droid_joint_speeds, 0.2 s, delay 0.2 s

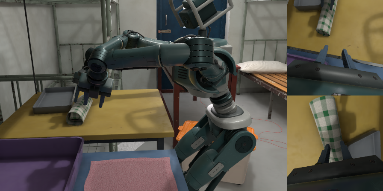R joints 107 0 -109 64 -82 66 -23, 585 60 62, 34 10 -93, 94 -6 34, 32. L joints -47 122 45 91 -40 63 -83, 508 275 123, 18 -54 -82, -97 5 -24, 43. Torso joints 258. Base. Camera 415 1260 444, -9 -95 -29, -100 10 -2

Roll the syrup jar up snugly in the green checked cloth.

[-0.18, -0.32, 0.09, -0.93, 0.10, 0.13, -0.60, 0.35, 0.00, 0.00, 0.00, 0.00, 0.00, 0.00, 0.00, 0.61, 0.000, 0.000, 0.000, 0.00]
